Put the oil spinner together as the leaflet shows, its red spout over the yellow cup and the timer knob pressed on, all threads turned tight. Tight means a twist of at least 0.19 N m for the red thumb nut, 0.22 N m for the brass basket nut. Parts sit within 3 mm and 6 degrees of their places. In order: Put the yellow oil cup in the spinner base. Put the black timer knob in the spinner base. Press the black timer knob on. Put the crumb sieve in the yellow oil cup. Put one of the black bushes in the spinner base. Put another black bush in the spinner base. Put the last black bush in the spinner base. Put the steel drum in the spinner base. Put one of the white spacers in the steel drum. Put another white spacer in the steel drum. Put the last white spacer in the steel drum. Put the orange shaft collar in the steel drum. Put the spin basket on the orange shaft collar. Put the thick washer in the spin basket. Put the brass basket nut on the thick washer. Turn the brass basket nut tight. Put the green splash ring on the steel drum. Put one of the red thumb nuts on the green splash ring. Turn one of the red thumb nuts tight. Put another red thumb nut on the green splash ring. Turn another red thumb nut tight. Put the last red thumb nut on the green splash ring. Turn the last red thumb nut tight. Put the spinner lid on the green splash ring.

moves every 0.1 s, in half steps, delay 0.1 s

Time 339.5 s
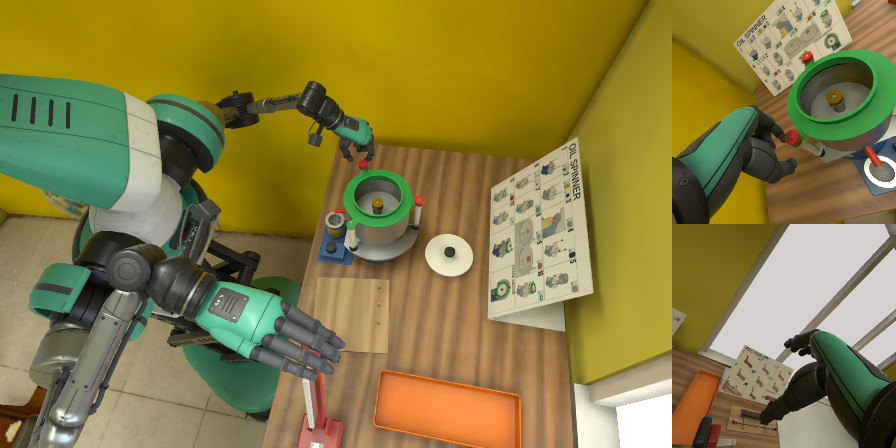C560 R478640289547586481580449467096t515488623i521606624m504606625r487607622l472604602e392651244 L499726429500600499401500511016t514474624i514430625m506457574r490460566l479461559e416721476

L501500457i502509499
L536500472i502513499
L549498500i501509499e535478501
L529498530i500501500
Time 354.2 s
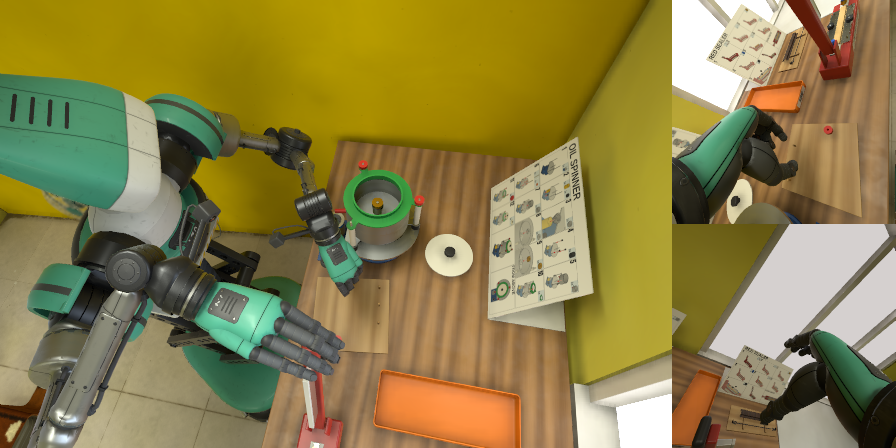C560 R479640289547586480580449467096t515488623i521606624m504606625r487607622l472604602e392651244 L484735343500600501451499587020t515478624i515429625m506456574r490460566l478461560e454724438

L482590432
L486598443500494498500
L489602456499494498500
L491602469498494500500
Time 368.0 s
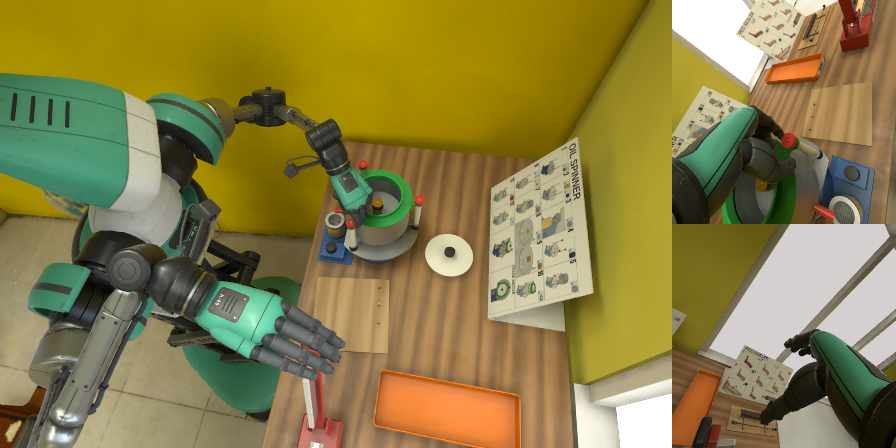C560 R479640289547586481580449467096t515488623i521606624m504606625r487607622l472604602e392651244 L492725384501600499444501583018t514474624i514425626m506457574r490460567l479461560e438714470

L503500455i502510498
L533500461i501506499
L541500492i500501500
L543500517i499499500
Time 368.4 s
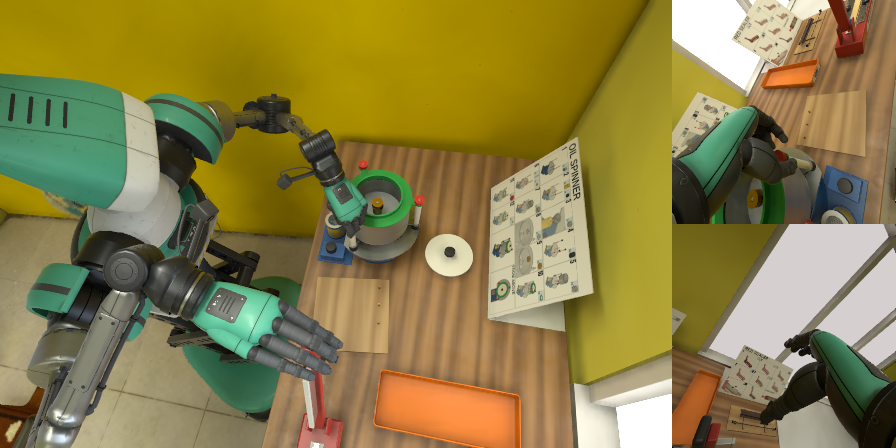C560 R478640289547586480579449467096t515488623i521606624m504606625r487607622l472604602e392651244 L490725377500600500445501583015t515475624i516433625m506457574r490460567l479461560e443716464

L546498520i499499500
L532498527t493495499
L501502546t492490499
L469502540
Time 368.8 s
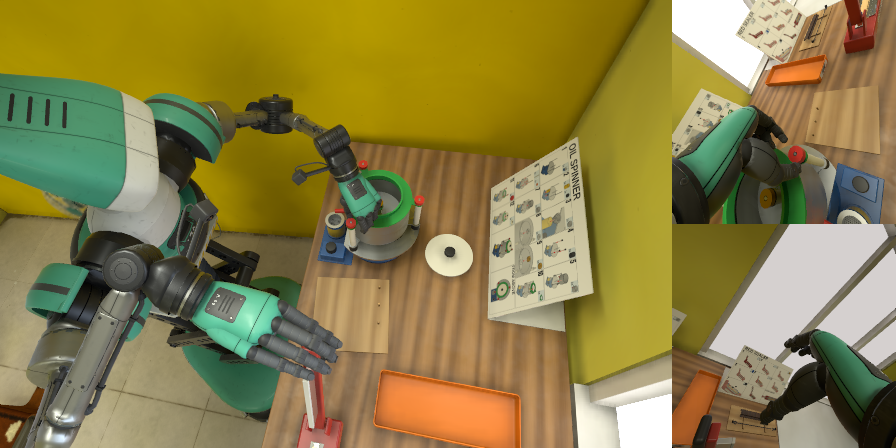C560 R478640289547586481579449467096t515488623i521606624m504606625r487607622l472604602e392651244 L497725381500600499445501583020t516479625i515432625m506457574r490460567l479461560e443715464

L459500508t500499500
L455498482t502501500
L450500479i501502500
L466500473i502508499
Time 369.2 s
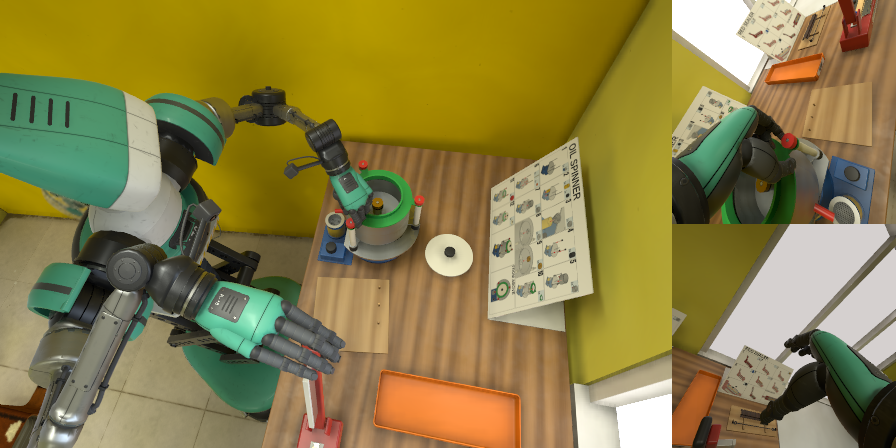C560 R479640289547586481580449467096t515488623i521606624m504606625r487607622l472604602e392651244 L492725384501600499444501583018t514474624i514425626m506457574r490460567l479461560e438713470

L503500457i502510499
L533498461
L541500492i499500500
L543500517
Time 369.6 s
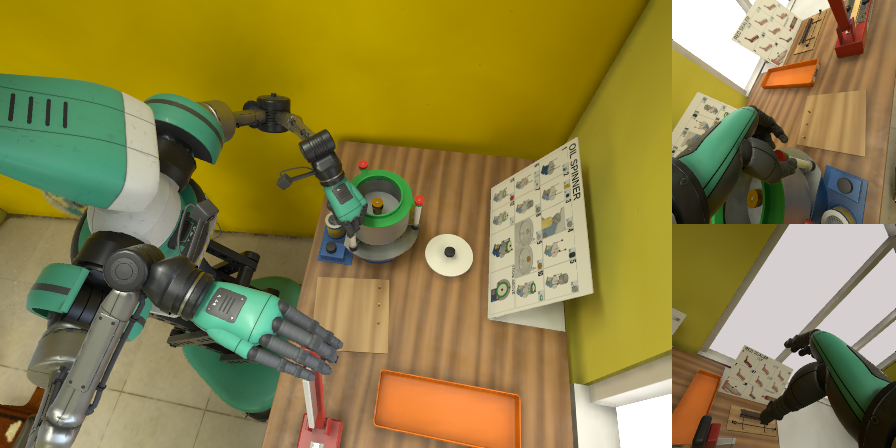C560 R478640289547586481579449467096t515488623i521606624m504606625r487607622l472604602e392651244 L490725377500600500445500583014t515474624i516433625m506457574r490460567l479461560e442716464

L546500520
L534500527t493496499
L501502546t492491499
L471502540t496493499
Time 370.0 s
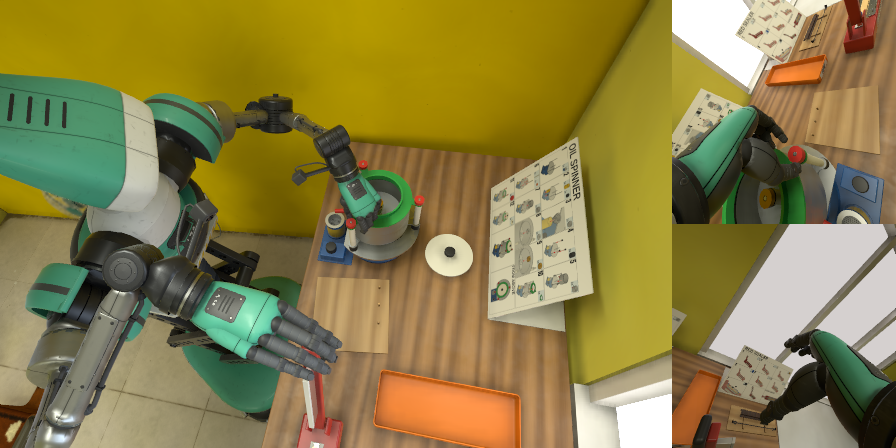C560 R478640289547586481579449467096t515488623i521606624m504606625r487607622l472604602e392651244 L497725381500600499445501583020t516479625i515432625m506457574r490460567l479461560e443715464

L459498508t500498500
L455498482t502501500
L450500479
L466500473i502508499
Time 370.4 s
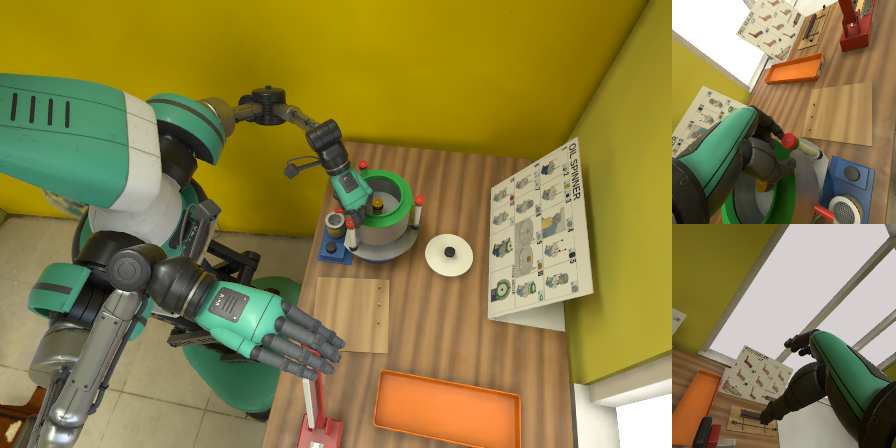C560 R479640289547586481580449467096t515488623i521606624m504606625r487607622l472604602e392651244 L492725384501600499444501583018t514474624i514425626m506457574r490460567l479461560e438713470

L503500457i502510499
L533498461
L541500492i500501500
L541500517i499498500
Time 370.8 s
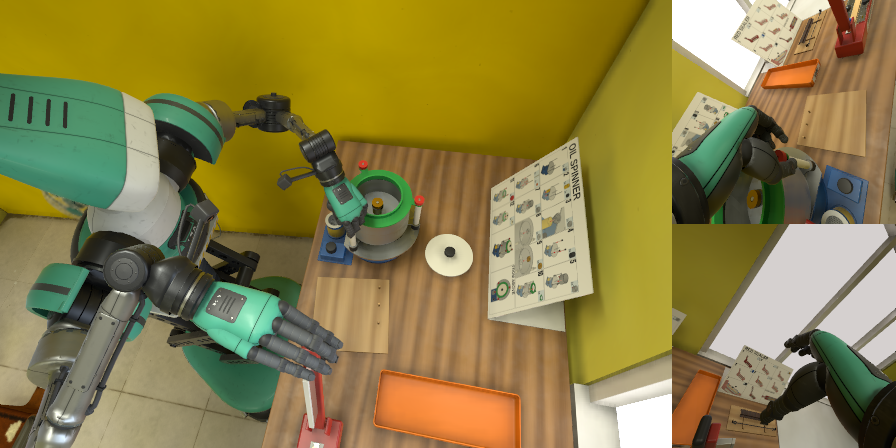C560 R478640289547586481579449467096t515488623i521606624m504606625r487607622l472604602e392651244 L490725377500600500445500583015t515475624i516433625m506457574r490460567l479461560e443716465

L546500520
L534500527t493495499
L501502546t492490499
L471502542t496492499
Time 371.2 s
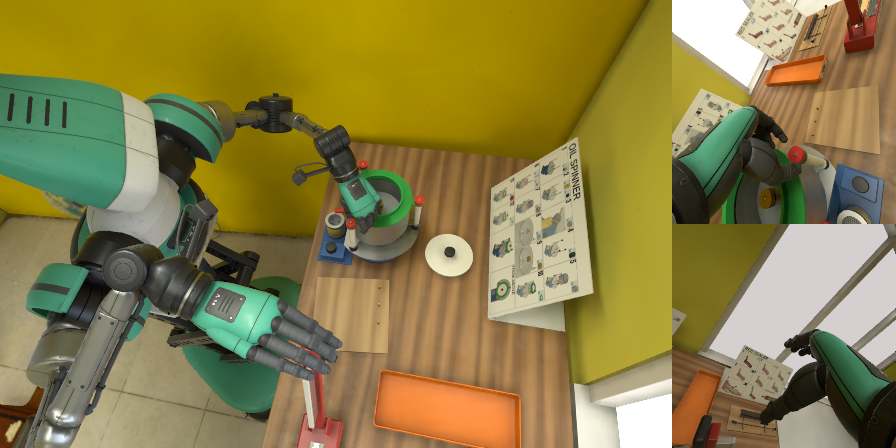C560 R478640289547586481579449467096t515488623i521606624m504606625r487607622l472604602e392651244 L497725381500600499445501583020t516480625i515432625m506457574r490460567l479461560e443715465

L459500508t500499500
L455498482t502501500e494510499
L450498479i501502500
L460500479t501501500i502508499
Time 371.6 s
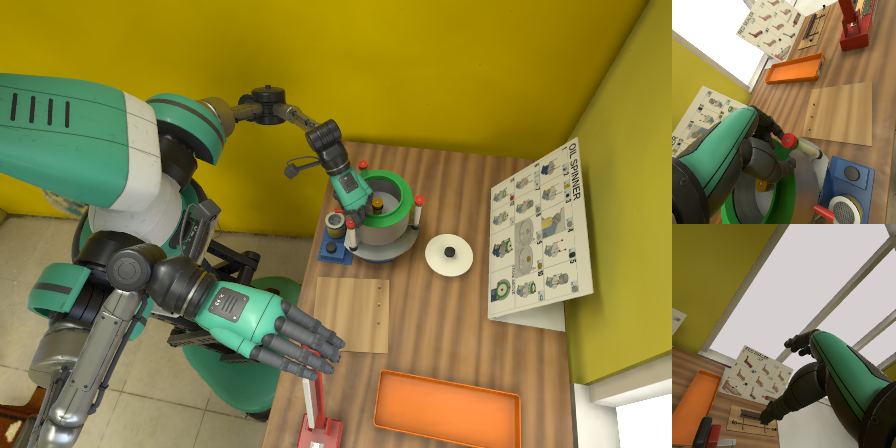C560 R479640289547586481580449467096t515488623i521606624m504606625r487607622l472604602e392651244 L492726384501600499445501583018t514473624i514425626m506457574r490460567l479461560e438713470

L489500472i502510499
L507498471
Li499501500
L505500495i499499500
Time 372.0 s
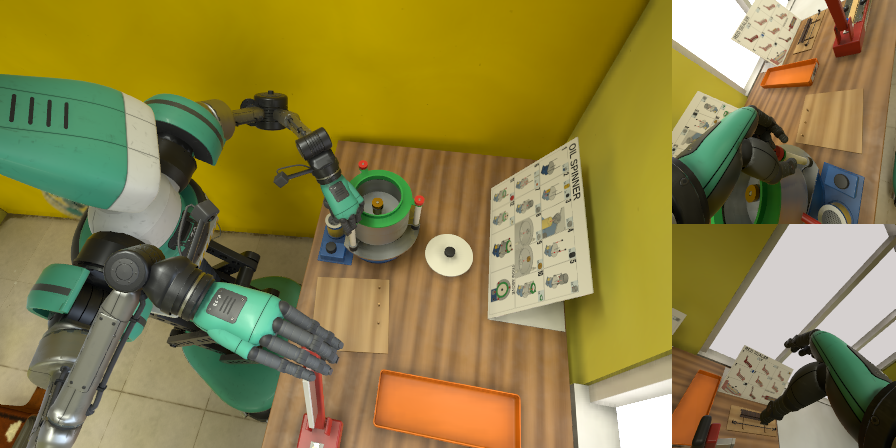C560 R478640289547586481579449467096t515488623i521606624m504606625r487607622l472604602e392651244 L488726379500600500445501583014t515474624i516433625m506457574r490460567l479461560e440715467

hold
hold
L509498490
L521498483
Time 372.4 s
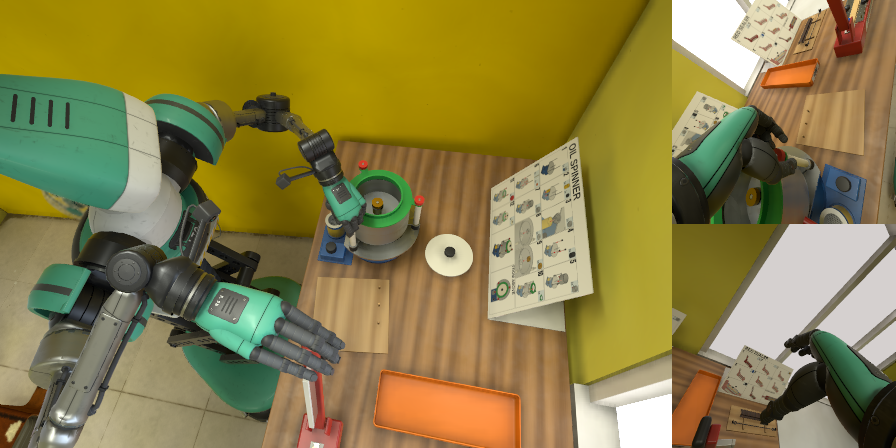C560 R479640289547586481580449467096t515488623i521606624m504606625r487607622l472604602e392651244 L488726378500600500445501583015t515474624i515432625m506457574r490460567l479461560e441716466

L530498495
L535498517500498500500
L542498523
L545500524t494499500
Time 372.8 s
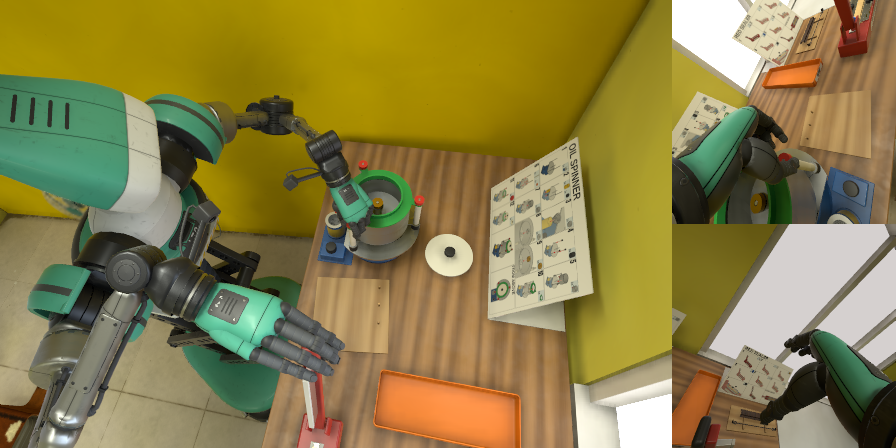C560 R479640288547586481580449467096t515488623i521606624m504606625r487607622l472604602e392651244 L493725377500600499445500583017t521476624i515432625m506457574r490460567l479461560e443716464

L521500538t491494499
L486502548t493490499
L461500525t499496500
L457498491t501500500
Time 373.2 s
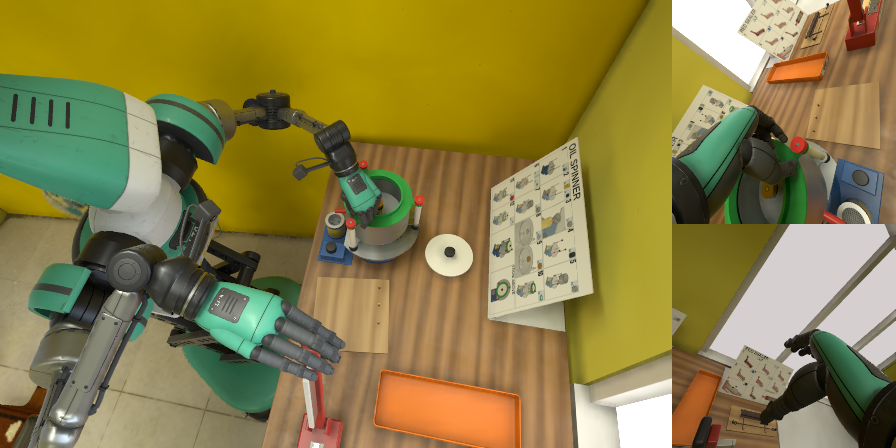C560 R479640289547586481580449467096t515488623i521606624m504606625r487607622l472604602e392651244 L496726385500600499444501583015t513475624i515432625m506457574r490460567l479461560e440714469

L454498480t502501500
L452500479
L471500476i502510499
L501498471i502510499
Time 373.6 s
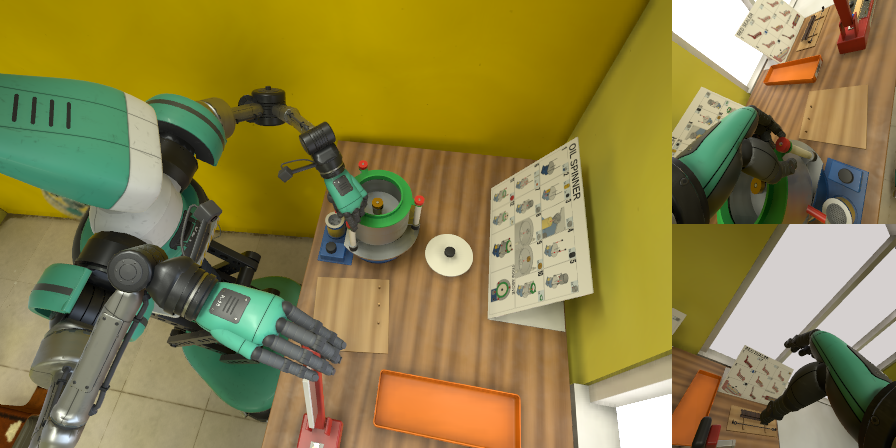C560 R479640288547586481580449467096t515488623i521606624m504606625r487607622l472604602e392651244 L488726382500600499444501583018t515474624i514425626m506457574r490460567l479461560e438714470

L528498489i500503500
L539500510i499499500
L529500516i499498500
hold
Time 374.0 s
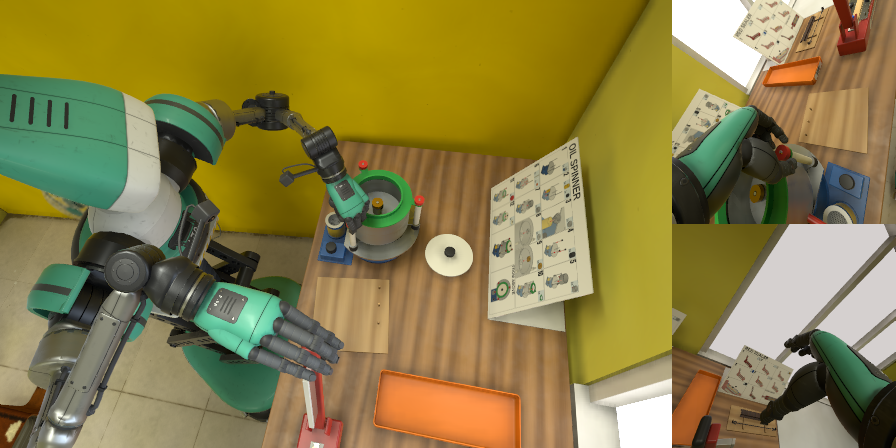C560 R479640289547586481580449467096t515488623i521606624m504606625r487607622l472604602e392651244 L491725380500600500444500583015t515474624i515433625m506457574r490460567l479461560e441715467

hold
hold
hold
hold
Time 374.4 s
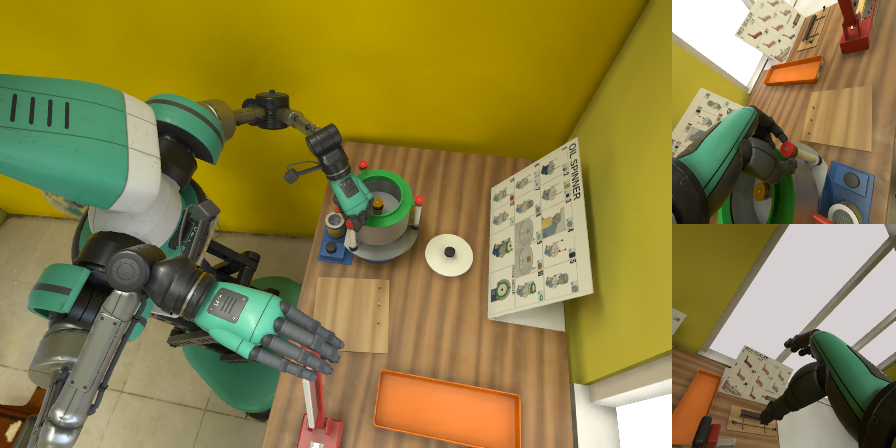C560 R478640289547586481580449467096t515488623i521606624m504606625r487607622l472604602e392651244 L493725381500600499444501583015t515474624i515432625m506457574r490460567l479461560e441714467

L500502500500496500500
L500500500500478500500
L498500500500456500500
L498500500500444500500
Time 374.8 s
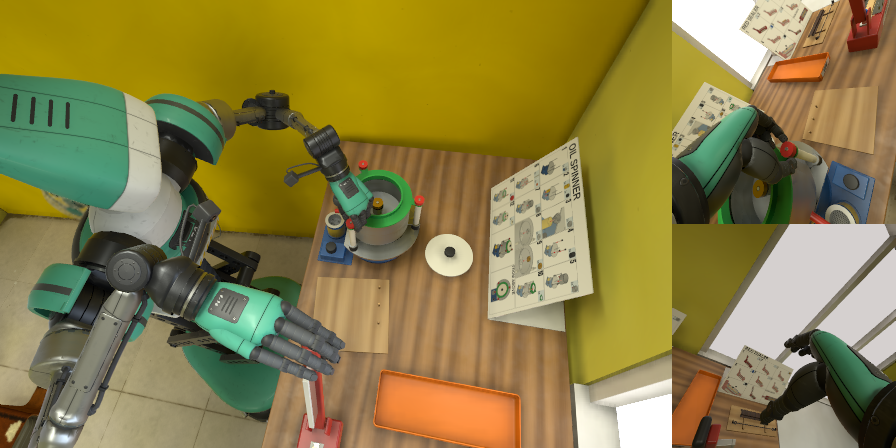C560 R479640289547586481580449467096t515488623i521606624m504606625r487607622l472604602e392651244 L493726381500600499436501577015t515474624i515432625m506457574r490460567l479461560e441715467

L498500500500442500500
L500498500500440500500
L500498500500444500500
L500498500500464500500
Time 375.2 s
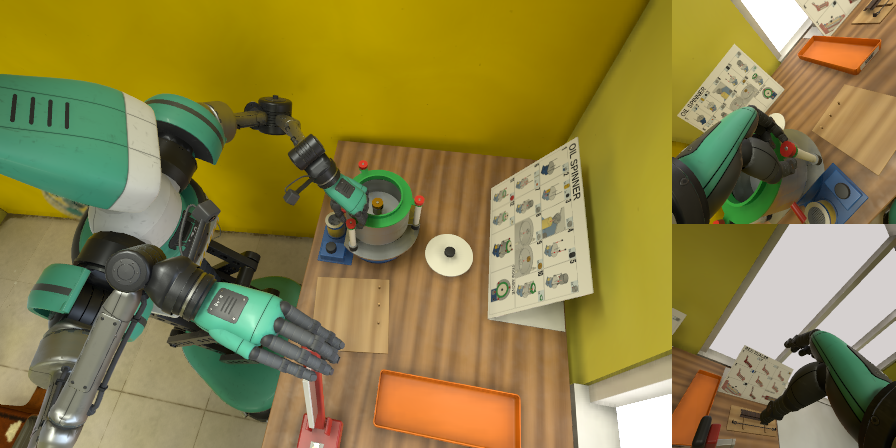C560 R479640289547586481580449467096t515488623i521606624m504606625r487607622l472604602e392651244 L493726381500600499411500545015t515474624i515432625m506457574r490460567l479461560e442717464

hold
L500500500
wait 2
Lt500495500i500504500
hold
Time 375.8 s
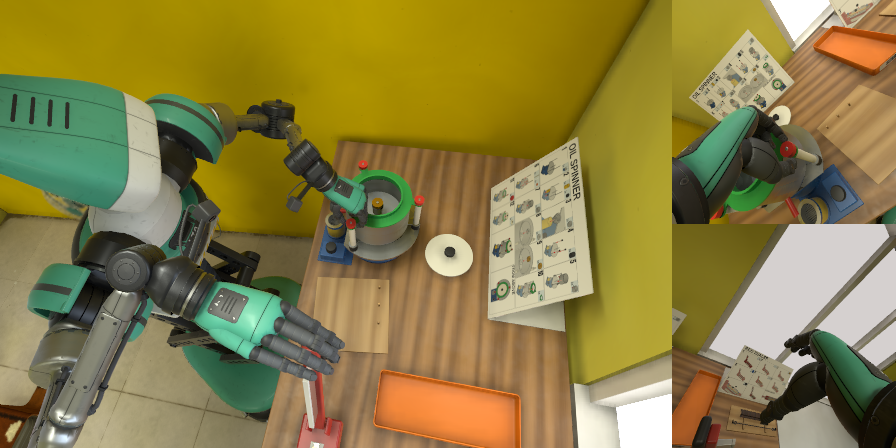C560 R479640289547586481580449467096t515488623i521606624m504606625r487607622l472604602e392651244 L493726381500600499406500535015t515474624i515432625m506457574r490460567l479461560e444718462

Li500504500
Lt501494499i501506499r500500499
Lt502479493i503521493m500500498r500500497l500499498
Lt504465485i506534484m500500497l501500497
Lt505462481i508538480m500500497r500500497l501500497
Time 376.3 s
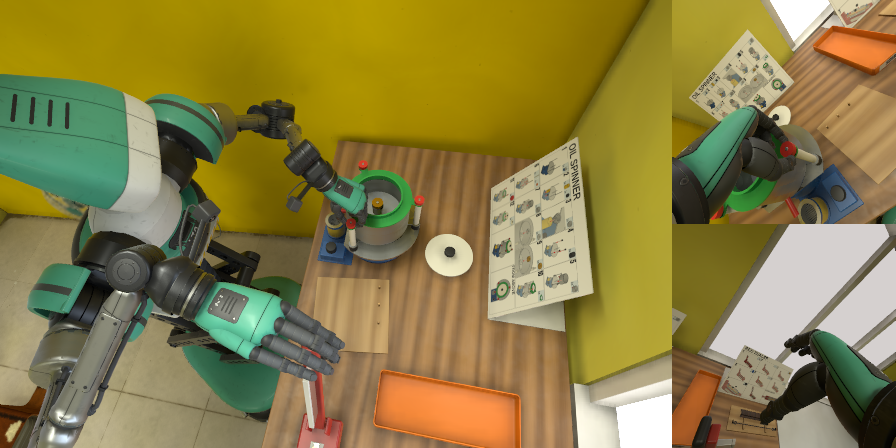C560 R479640289547586481580449467096t515488623i521606624m504606625r487607622l472604602e392651244 L493726381500600499406500535009t515469624i515435625m506457573r490459565l479461559e444718462

Lt506461481i508538480m500500497r500500497l501500497
Lm500500497r500500497
Lm500500497r500500497l500500498
Lm500500497r500500497l500500498
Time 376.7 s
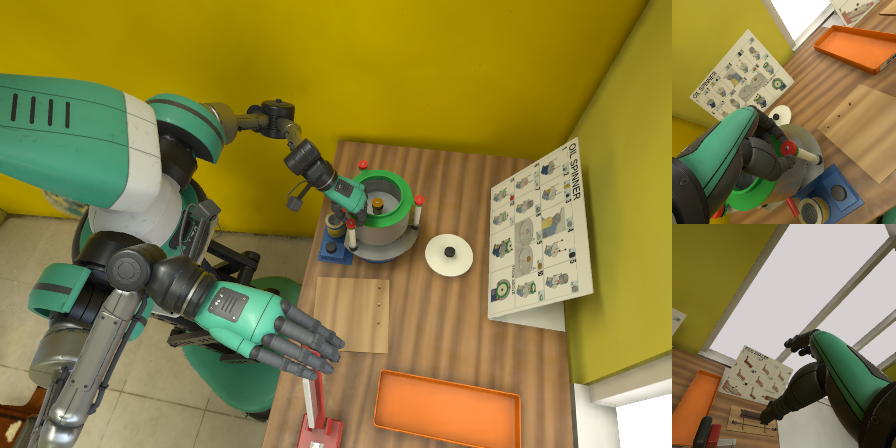C560 R479640289547586481580449467096t515488623i521606624m504606625r487607622l472604602e392651244 L493726382500600499406500535007t514468624i515436625m506456569r490460561l479461555e444718462

L499498498500504500500
L499498498500524500500m500500497r500499497l500499498
L499498496500544500500
L499498496500558500500
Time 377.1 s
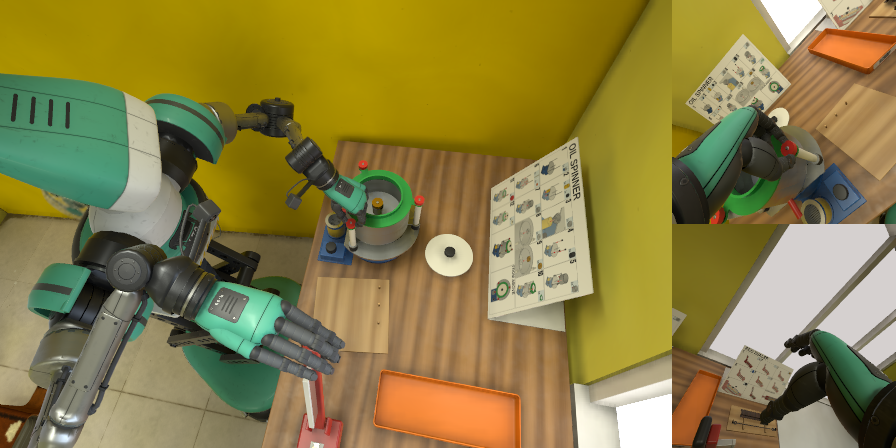C560 R479640289547586481580449467096t515488623i521606624m504606625r487607622l472604602e392651244 L493726382500600500410500544007t515468624i515436625m506456565r491459558l479460553e443717463

L499498496498562500500m500499498r499499499l500499499
L497498495498562500500
L497498495498562501500
L497498495500562502500t502463481r500499499l500499499
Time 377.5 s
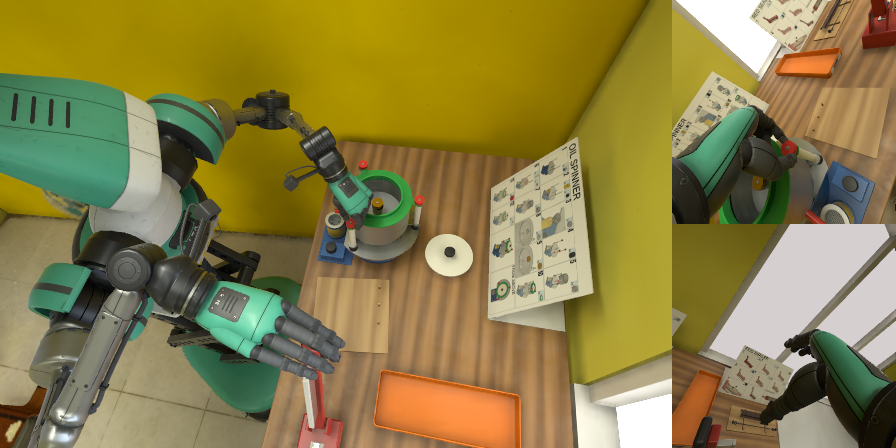C560 R479640289547586481580449467096t515488623i521606624m504606625r487607622l472604602e392651244 L493726382500600500436500576007t517468624i515436625m507455563r490458557l478459551e441714467

L499498498500558500500
L499498498498548500500
L497498497498538500500
L497498497500534500500
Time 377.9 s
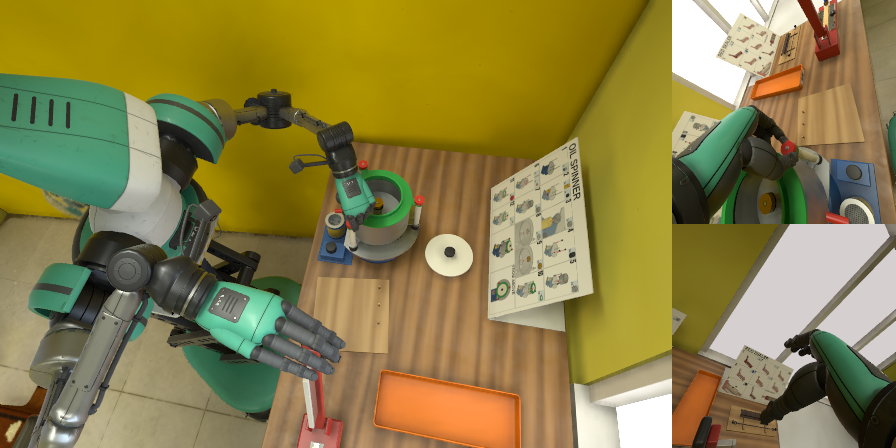C560 R479640289547586481580449467096t515488623i521606624m504606625r487607622l472604602e392651244 L493726382500600499467501594006t521467624i515437625m507455563r490458556l478458551e442713467

L497498495500532500500t497464482i508538480r500499500
L497498497500532502500
L495498497500530502500
L495498497500530500500t496464481
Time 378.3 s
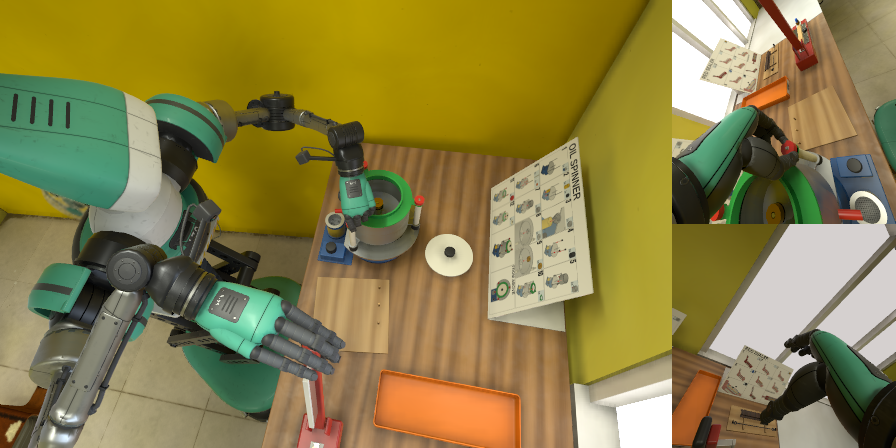C560 R479640289547586481580449467096t515488623i521606624m504606625r487607622l472604602e392651244 L493726382500600499488501599006t521467624i515437625m507455563r490457556l478458551e445713465

L497498497500530500500
L497498497500524500500t495464481i508538479
L495498497500518500500
L495498497500512500500
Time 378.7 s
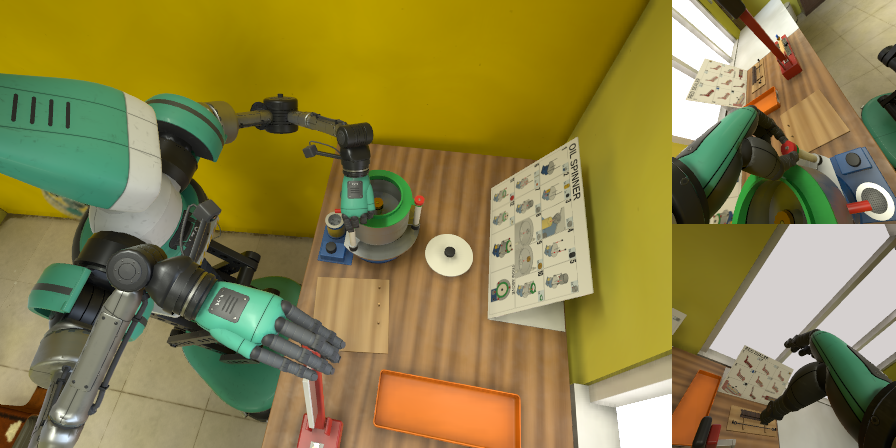C560 R479640289547586481580449467096t515488623i521606624m504606625r487607622l472604602e392651244 L493725381500600499505501600006t521467624i515437625m507455563r490457556l478458551e447714462

L497498497502512500500t494464482
L497498497502512500500
L497498497500512500500
L497498497500510502500t493464482
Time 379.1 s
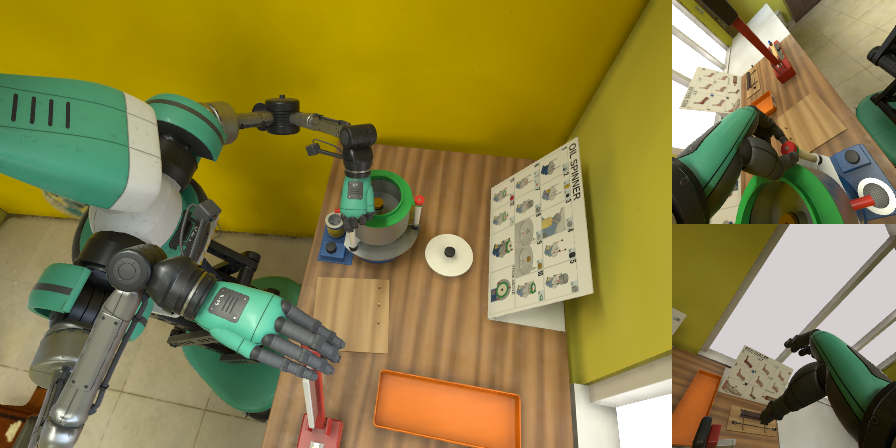C560 R479640289547586481580449467096t515488623i521606624m504606625r487607622l472604602e392651244 L493725381500600499513501599006t521467624i515437625m507455563r490457556l478458551e448714461

L496498499500510502500
L497498497500512500500
L497498497500512500500t492464481
L497498497502512500500
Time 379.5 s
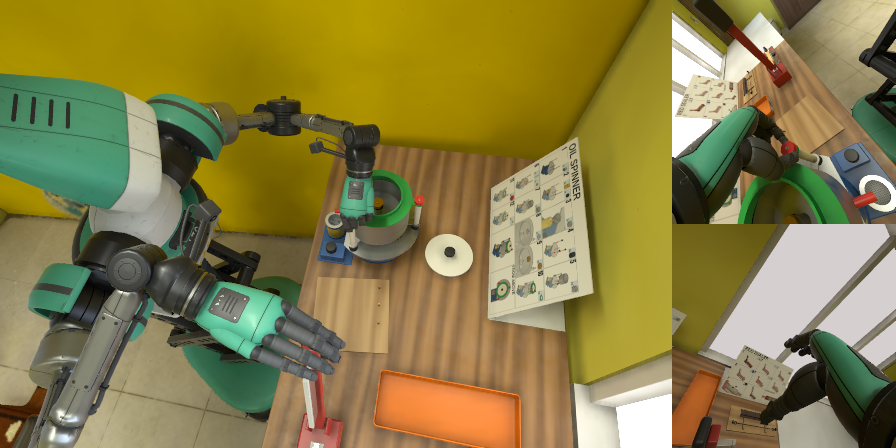C560 R479640289547586481580449467096t515488623i521606624m504606625r487607622l472604602e392651244 L493725381500600499519501598006t521467624i515437625m507455563r490457556l478458551e449714460

L497498497502512500500
Lt491464481i507539478
L498498500500498500500
hold
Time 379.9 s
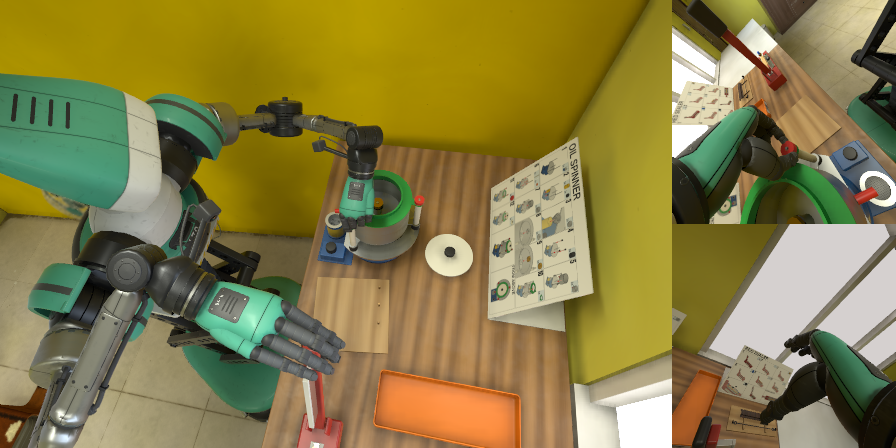C560 R479640289547586481580449467096t515488623i521606624m504606625r487607622l472604602e392651244 L493725381500600499525501597006t520467624i515437625m507455563r490457556l478458551e450713458

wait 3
Lt494470487i506533484
Lt496488496i503513496
Lt500501500i500499500
hold
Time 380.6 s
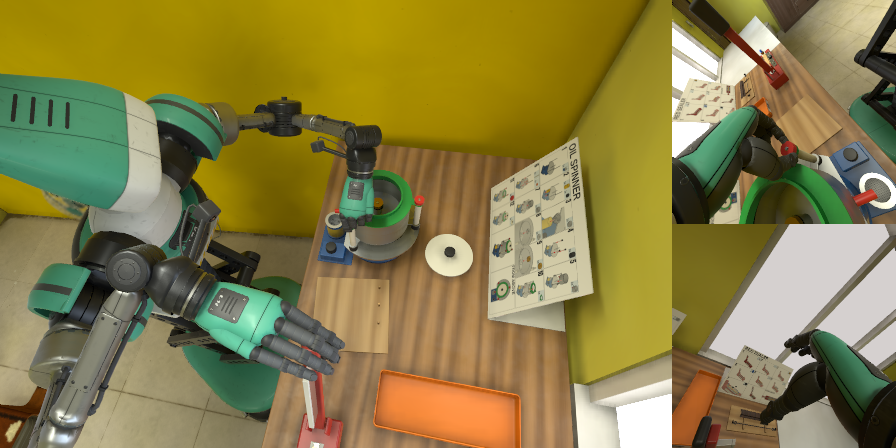C560 R479640289547586481580449467096t515488623i521606624m504606625r487607622l472604602e392651244 L493725381500600499522501597008t520469624i516436625m507455563r490457556l478458551e450713459

L500498500t499501500i500498500
Lt499501500i500498500
Lt498505500i500495500m500500501r500501501l500500501
Lt496509500i500493500m500501505r500502503l500502504
Lt496507500i500496500m500502507r500501503l500501503
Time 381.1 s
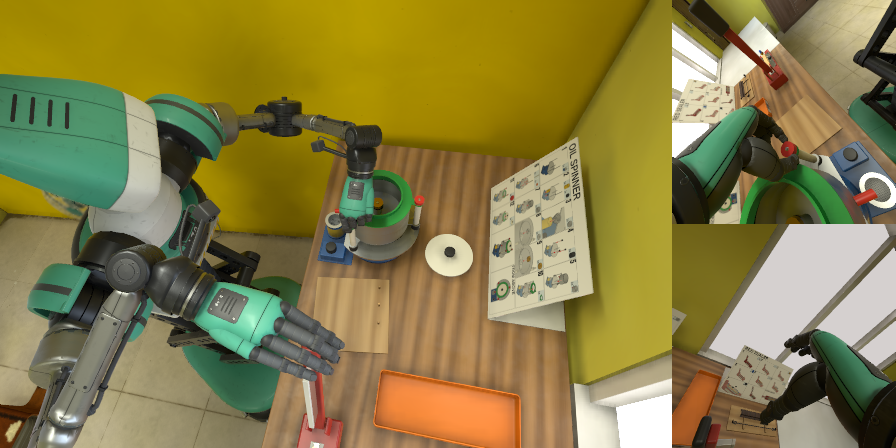C560 R479640289547586481580449467096t515488623i521606624m504606625r487607622l472604602e392651244 L493725381500600499523501597013t520472624i515432625m507455563r490457556l478458551e450713459

Lt497503500i500499500m500501507r500501506l501502505
Lm500500506l500500503
Ll500500503
L500498500r500500502l500500502
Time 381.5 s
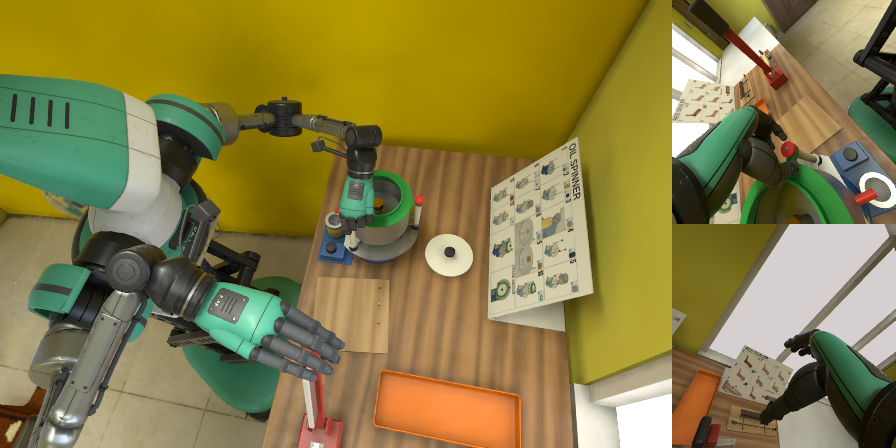C560 R479640289547586481580449467096t515488623i521606624m504606625r487607622l472604602e392651244 L493725381500600499523501597020t516478624i515428625m507457572r490459562l478460556e450713459

L500492500m500500501r500500502
L500484500
L498474500r500500502l501500501
L498470500r500501501
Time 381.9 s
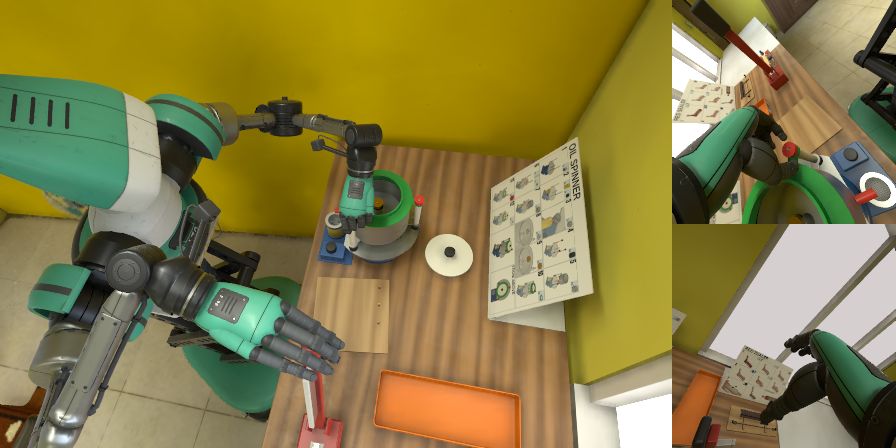C560 R479640289547586481580449467096t515488623i521606624m504606625r487607622l472604602e392651244 L493724381500600499523501597020t516478624i515428625m507457574r490459565l478460558e451713458

L500478500r500501501
L500490500l500501501
hold
hold
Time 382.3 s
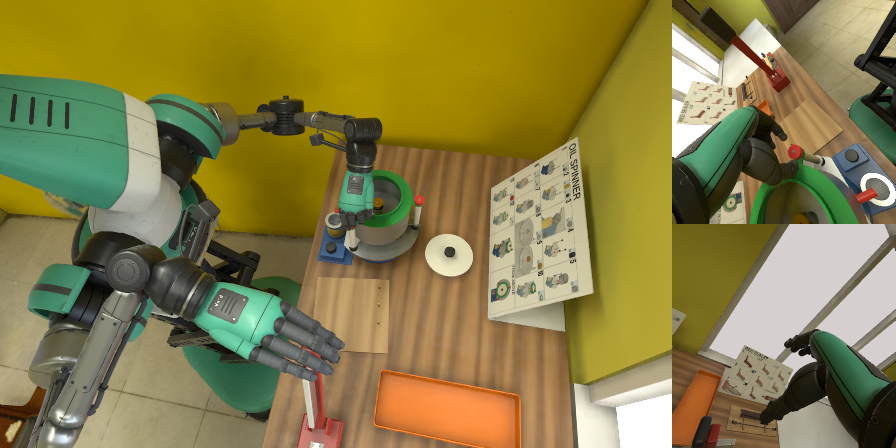C560 R479640289547586481580449467096t515488623i521606624m504606625r487607622l472604602e392651244 L493720381500600499523501597020t516478624i515428625m507457574r490460566l479461559e452712458

hold
L499500498
L499500496 B500502500
L498500493 B501503500
L496500493 B501505500
L494500490 B501506500
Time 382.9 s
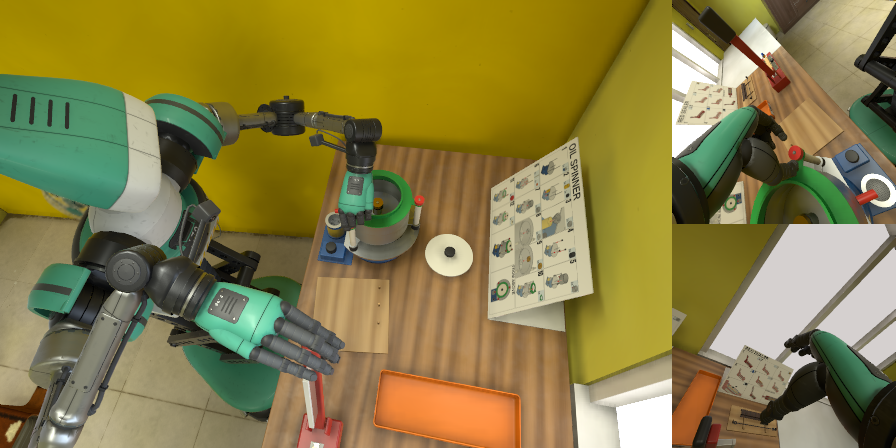C560 R479640289547586481580449467096t515488623i521606624m504606625r487607622l472604602e392651245 L493720381500600499523501597020t516478624i515428625m507457574r490460566l479461560e453712458

L493500488 B501508500
L491498485 B502508500
L492498482 B502509500
L491500479 B503511500
